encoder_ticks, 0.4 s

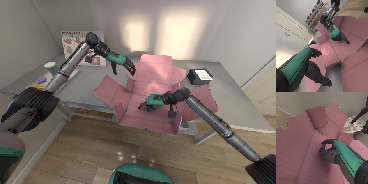R joints 41 30 -47 103 66 -64 -32, 455 11 782, 2 12 -99, 21 97 13, 0, tips 33 78 94, 29 110 121, 5 40 64, -9 37 59, -22 38 54. L joints 66 38 -36 74 94 -87 -71, 593 187 935, 17 -13 -98, 3 99 -13, 96, tips 15 10 123, 21 -104 125, 4 -105 125, -12 -106 121, -28 -104 103. Torso joints 214. Base. Head 10 38. Camera 153 15 1263, 67 14 -73, 17 -98 -3
2511,2385,1513,3215,2798,1323,1679,0,33,78,94,29,110,121,5,40,64,-9,37,59,-22,38,54,2798,2477,1642,2892,3115,1062,1237,96,15,10,123,21,-104,125,4,-105,125,-12,-106,121,-28,-104,103,214,0,0,2048,2163,2480

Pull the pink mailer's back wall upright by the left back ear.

2514,2383,1508,3212,2792,1318,1682,0,33,78,95,29,105,122,5,40,64,-9,37,59,-21,38,54,2786,2451,1633,2853,3103,1083,1201,60,15,-12,125,21,-81,125,4,-86,125,-12,-84,121,-28,-94,107,214,0,0,2048,2163,2480
